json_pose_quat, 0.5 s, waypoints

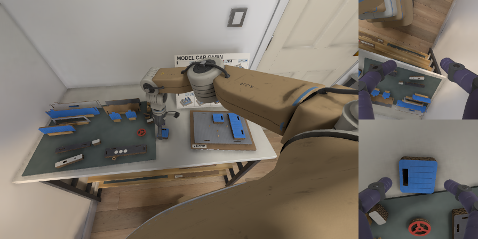R 474 -179 45, 0 0 -100, -81 58 0, 72, tips 0 -44 146, 0 44 147. L 179 298 503, 0 1 -100, 4 100 1, 60, tips 0 39 146, 0 -38 146. Base. Head -31 52. Camera 81 -38 649, 53 -33 -78, -52 -85 0
{"right": {"position": [0.474, -0.179, 0.045], "rotation": [0.000, -0.458, 0.889, 0.000], "gripper": 0.072, "thumb": [0.000, -0.044, 0.146], "index": [0.000, 0.044, 0.147]}, "left": {"position": [0.179, 0.298, 0.503], "rotation": [0.001, 0.021, 1.000, 0.003], "gripper": 0.060, "thumb": [0.000, 0.039, 0.146], "index": [0.000, -0.038, 0.146]}, "base": [0.000, 0.000, 0.000], "head": [-0.549, 0.900]}

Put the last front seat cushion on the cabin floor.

{"right": {"position": [0.475, -0.180, 0.019], "rotation": [0.001, -0.459, 0.889, 0.000], "thumb": [0.000, -0.045, 0.146]}, "left": {"position": [0.180, 0.299, 0.503], "rotation": [0.001, 0.021, 1.000, 0.004]}}
